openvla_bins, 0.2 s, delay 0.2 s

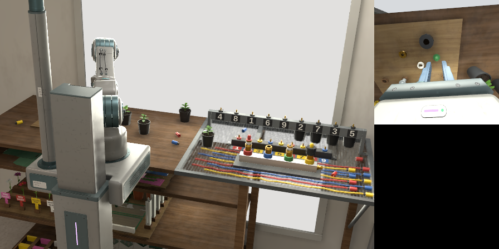R -409 -119 2448, -2 92 40, 97 11 -21, 27. Base. Camera 962, 3 -92 -40

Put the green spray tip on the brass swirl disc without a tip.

128 128 128 128 128 128 62 128 128 128
